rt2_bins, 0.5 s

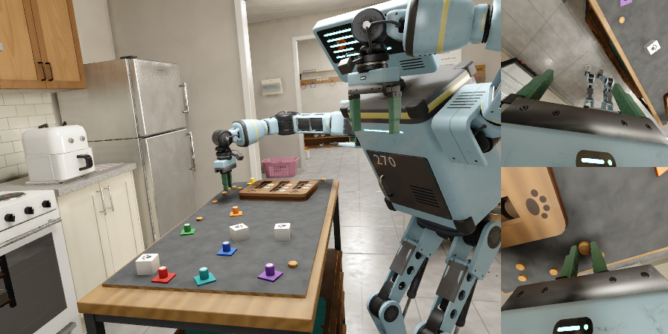R 512 -549 916, 0 0 -100, 73 69 -1, 23. L 422 264 1188, 0 0 -100, 0 -100 0, 110. Base. Camera 980 917 1275, -36 -91 -18, -92 38 -10

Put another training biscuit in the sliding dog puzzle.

0 40 118 130 128 128 128 209 128 128 128 128 128 128 0 128 128 128
